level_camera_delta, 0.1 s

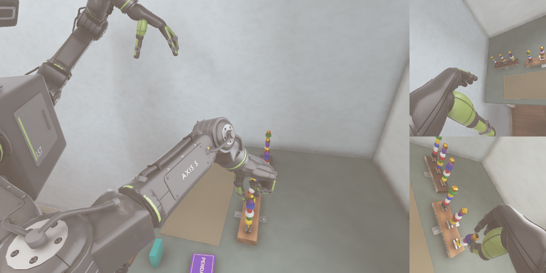R 99 401 446, 0 100 0, 92 0 40, 11, tips 15 29 124, 15 65 126, 7 44 75, -10 41 67, -21 39 60. L -153 105 758, 0 100 0, -97 0 -24, 96, tips 15 12 123, 21 -106 124, 4 -106 125, -13 -107 122, -28 -104 102. Base. Camera 544, -2 47 88, 100 4 0

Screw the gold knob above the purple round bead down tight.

R500500500500500500523t500483502i502520502m498509529r500499500l500500500 L500500500500500500500 B500500500
